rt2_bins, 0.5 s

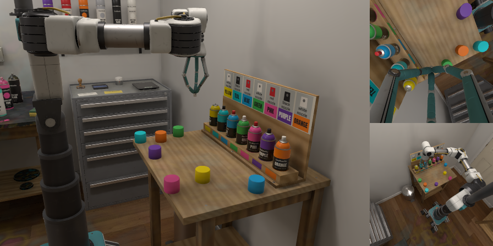R 577 -29 1083, -1 0 -100, -49 87 1, 1, tips 0 -6 198, 7 4 199, -7 4 199. Base. Camera 50 -1131 1364, 38 87 -33, 92 -40 1

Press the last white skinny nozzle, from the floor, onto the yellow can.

0 200 156 103 128 128 128 238 128 132 126 124 126 126 133 125 125 128 128 128
